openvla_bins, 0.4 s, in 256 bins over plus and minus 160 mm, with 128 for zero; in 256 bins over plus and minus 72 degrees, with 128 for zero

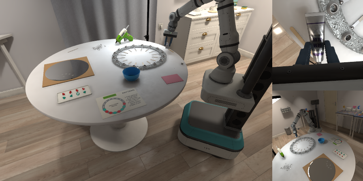R 276 -406 1319, -13 79 59, -99 -16 0, 30. Base. Camera 557, -2 -79 -62

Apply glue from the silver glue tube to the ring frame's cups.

116 102 128 107 163 181 65 128 128 128
